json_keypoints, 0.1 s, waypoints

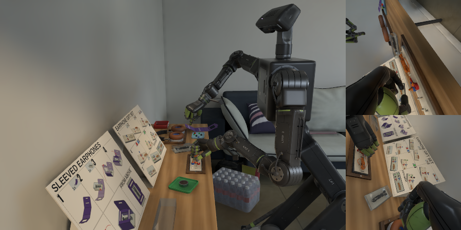R 443 -244 138, 34 -1 -94, 59 78 20, 0, tips 21 44 80, 17 47 124, 6 44 75, -10 41 66, -22 39 60. L 417 36 42, 78 36 -50, -41 91 2, 4, tips 18 -33 107, 18 -61 108, 7 -44 75, -10 -40 66, -22 -39 59. Base. Camera 310 1217 567, 15 -96 -25, -99 -15 -3
{"right": {"points": [402.5, -243.0, 250.6, 437.3, -252.3, 135.7, 449.0, -236.6, 139.7], "thumb": [21.1, 44.0, 80.3], "index": [17.3, 46.9, 124.2], "middle": [6.2, 43.6, 74.5], "ring": [-10.0, 40.6, 65.9], "little": [-22.3, 38.7, 60.0]}, "left": {"points": [323.1, -7.5, 102.7, 412.2, 47.0, 42.5, 422.0, 25.1, 42.0], "thumb": [17.9, -33.4, 106.6], "index": [17.9, -60.9, 108.0], "middle": [6.7, -43.8, 74.7], "ring": [-9.6, -39.8, 65.6], "little": [-21.7, -39.4, 59.4]}, "base": [0.0, 0.0, 0.000]}

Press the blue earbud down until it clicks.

{"right": {"points": [402.6, -243.5, 250.2, 437.4, -253.0, 135.3, 449.2, -237.3, 139.3], "thumb": [21.3, 44.1, 80.4], "index": [17.1, 49.0, 124.9], "middle": [6.2, 43.4, 74.7], "ring": [-10.0, 40.0, 66.1], "little": [-23.0, 38.7, 60.7]}, "left": {"points": [334.9, -9.9, 118.7, 406.8, 48.2, 41.2, 420.5, 27.3, 42.2], "thumb": [17.9, -33.2, 105.6], "index": [17.7, -61.1, 107.5], "middle": [6.6, -43.8, 74.8], "ring": [-9.6, -40.7, 64.7], "little": [-21.3, -39.5, 58.5]}, "base": [0.1, 0.3, 0.000]}
